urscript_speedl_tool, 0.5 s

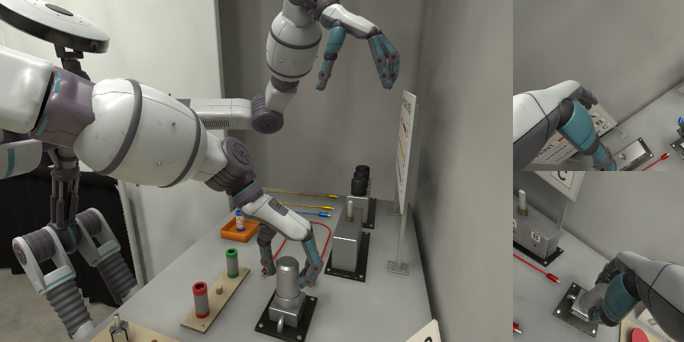R 47 365 501, -1 100 -2, 92 1 -39, 48, tips 21 24 153, 30 92 154, 6 92 155. L 217 0 669, 0 100 0, -88 0 47, 119, tips 22 14 152, 30 -130 154, 6 -130 154. Base. Camera 1334, -1 29 96, 100 4 0

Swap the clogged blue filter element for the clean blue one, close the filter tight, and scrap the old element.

speedl(in_tool([0.000, -0.004, 0.000, 0.00, -0.01, -1.07]), a=5) # right
rq_move(153) # right
set_thumb([0.000, 0.000, 0.000]) # right
set_index([0.000, 0.000, 0.000]) # right
set_middle([0.000, 0.000, 0.000]) # right
speedl(in_tool([0.000, 0.000, 0.000, 0.00, 0.00, 0.00]), a=5) # left
rq_move(0) # left
set_thumb([0.000, 0.000, 0.000]) # left
set_index([0.000, 0.000, 0.000]) # left
set_middle([0.000, 0.000, 0.000]) # left
set_base([0.000, 0.000, 0.000])
